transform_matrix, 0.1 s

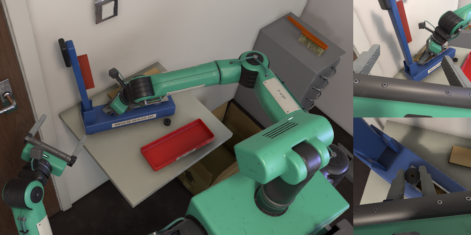R 682 102 95, 49 33 -81, 56 -83 0, 26. L 527 314 293, 67 -74 -7, -72 -62 -31, 110. Base. Camera -93 466 1216, 45 -40 -80, -53 -84 12
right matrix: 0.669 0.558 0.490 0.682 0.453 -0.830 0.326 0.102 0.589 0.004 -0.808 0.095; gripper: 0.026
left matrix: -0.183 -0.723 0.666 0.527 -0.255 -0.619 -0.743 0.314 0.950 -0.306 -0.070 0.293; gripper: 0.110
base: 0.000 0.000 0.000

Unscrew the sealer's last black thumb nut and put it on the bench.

right matrix: 0.477 0.809 0.345 0.682 0.656 -0.588 0.472 0.102 0.585 0.001 -0.811 0.094; gripper: 0.017
left matrix: -0.183 -0.723 0.666 0.527 -0.255 -0.619 -0.743 0.314 0.949 -0.306 -0.071 0.293
